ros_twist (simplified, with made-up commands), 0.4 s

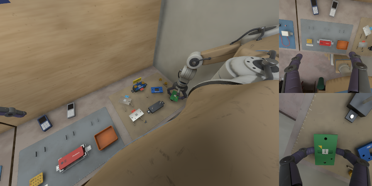R 180 -504 20, 0 0 -100, 94 34 0, 49, tips 0 -34 135, 0 32 135. L 358 198 373, 0 0 -100, 0 -100 0, 126, tips 0 75 146, 0 -74 147. Base. Head -42 54. Camera 70 -51 606, 43 -39 -82, -67 -75 0

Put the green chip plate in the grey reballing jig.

right_twist: {linear: {x: 0.000, y: -0.001, z: 0.004}, angular: {x: 0.00, y: 0.00, z: 0.00}}
right_gripper: {position: 0.035}
right_thumb: {thumb_x: 0.000, thumb_y: 0.000, thumb_z: 0.000}
right_index: {index_x: 0.000, index_y: 0.000, index_z: 0.000}
left_twist: {linear: {x: 0.000, y: 0.000, z: 0.000}, angular: {x: 0.00, y: 0.00, z: 0.00}}
left_gripper: {position: 0.126}
left_thumb: {thumb_x: 0.000, thumb_y: 0.000, thumb_z: 0.000}
left_index: {index_x: 0.000, index_y: 0.000, index_z: 0.000}
cmd_vel: {linear: {x: 0.000, y: 0.000}, angular: {z: 0.000}}
head: {pan: 0.00, tilt: 0.00}
